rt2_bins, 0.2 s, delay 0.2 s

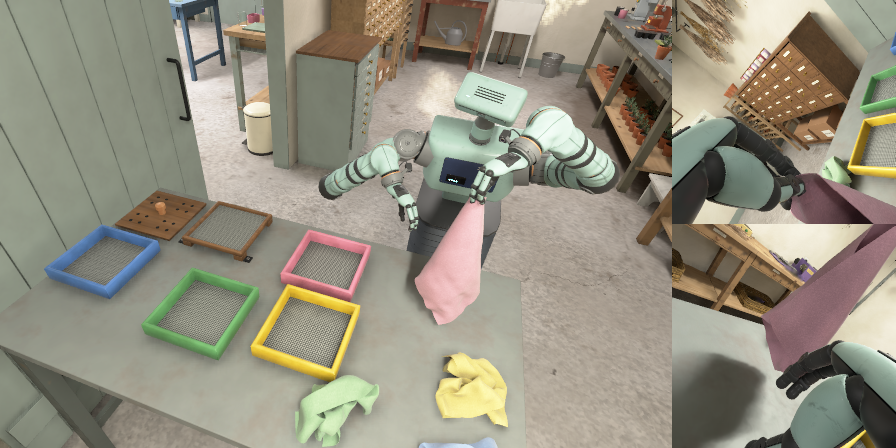R 494 -151 156, 11 24 -96, 77 60 24, 50, tips 13 8 105, 18 71 106, 3 71 105. L 662 -6 389, 25 -20 -95, -76 56 -32, 0, tips 16 -39 104, 17 -48 105, 4 -33 101. Base. Camera 1404 -91 858, -74 -22 -63, -32 94 4

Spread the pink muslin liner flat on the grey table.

0 128 126 127 125 128 133 97 128 128 128 128 128 128 128 128 128 124 130 123 130 130 121 255 128 128 128 128 128 128 128 128 128 128 128 128
